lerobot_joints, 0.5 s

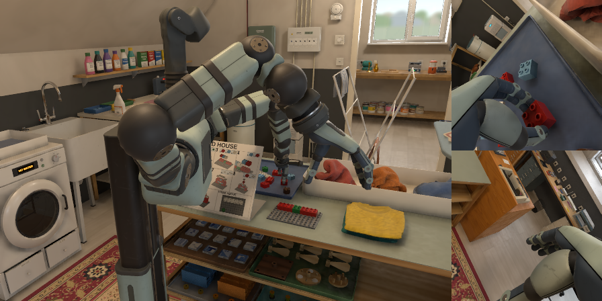R joints 170 59 50 103 84 -19 -53, 435 -355 442, 0 0 -100, 100 0 0, 81, tips 13 -10 103, 18 89 104, 3 90 105, -11 90 102. L joints 112 24 -29 94 11 4 54, 388 589 37, -1 0 -100, -9 -100 0, 26, tips 13 -19 104, 19 -58 105, 6 -58 105, -8 -35 48. Torso joints 795. Base. Camera 311 -975 701, -12 94 -31, 99 12 -2
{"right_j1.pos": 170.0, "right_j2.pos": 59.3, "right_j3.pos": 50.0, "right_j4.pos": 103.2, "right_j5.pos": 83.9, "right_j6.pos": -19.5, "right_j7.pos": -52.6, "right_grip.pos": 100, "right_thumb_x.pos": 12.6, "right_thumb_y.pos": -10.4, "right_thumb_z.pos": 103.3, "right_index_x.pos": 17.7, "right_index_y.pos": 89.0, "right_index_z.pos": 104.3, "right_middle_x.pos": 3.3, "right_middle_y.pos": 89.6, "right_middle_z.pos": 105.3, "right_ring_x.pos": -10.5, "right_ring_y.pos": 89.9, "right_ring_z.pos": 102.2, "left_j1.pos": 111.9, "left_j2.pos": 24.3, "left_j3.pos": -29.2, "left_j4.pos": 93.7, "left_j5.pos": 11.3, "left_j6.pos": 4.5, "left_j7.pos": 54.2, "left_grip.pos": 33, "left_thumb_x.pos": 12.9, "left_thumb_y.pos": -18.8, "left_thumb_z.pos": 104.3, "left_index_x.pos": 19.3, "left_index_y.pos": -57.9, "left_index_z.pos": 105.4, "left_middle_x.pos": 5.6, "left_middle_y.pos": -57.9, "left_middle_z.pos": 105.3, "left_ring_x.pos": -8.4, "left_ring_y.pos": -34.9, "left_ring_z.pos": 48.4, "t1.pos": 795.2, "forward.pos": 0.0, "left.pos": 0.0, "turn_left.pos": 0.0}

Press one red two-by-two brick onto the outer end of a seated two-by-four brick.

{"right_j1.pos": 169.9, "right_j2.pos": 59.3, "right_j3.pos": 50.0, "right_j4.pos": 103.1, "right_j5.pos": 83.9, "right_j6.pos": -19.5, "right_j7.pos": -52.6, "right_grip.pos": 100, "right_thumb_x.pos": 12.5, "right_thumb_y.pos": -10.3, "right_thumb_z.pos": 103.3, "right_index_x.pos": 17.8, "right_index_y.pos": 89.0, "right_index_z.pos": 104.3, "right_middle_x.pos": 3.3, "right_middle_y.pos": 89.6, "right_middle_z.pos": 105.3, "right_ring_x.pos": -10.6, "right_ring_y.pos": 89.9, "right_ring_z.pos": 102.2, "left_j1.pos": 119.4, "left_j2.pos": 13.0, "left_j3.pos": -25.5, "left_j4.pos": 107.3, "left_j5.pos": 15.0, "left_j6.pos": 7.8, "left_j7.pos": 57.4, "left_grip.pos": 14, "left_thumb_x.pos": 14.6, "left_thumb_y.pos": -35.8, "left_thumb_z.pos": 99.4, "left_index_x.pos": 18.4, "left_index_y.pos": -48.8, "left_index_z.pos": 103.3, "left_middle_x.pos": 5.2, "left_middle_y.pos": -48.7, "left_middle_z.pos": 102.2, "left_ring_x.pos": -8.4, "left_ring_y.pos": -35.0, "left_ring_z.pos": 48.2, "t1.pos": 795.1, "forward.pos": -0.1, "left.pos": 0.0, "turn_left.pos": 0.0}
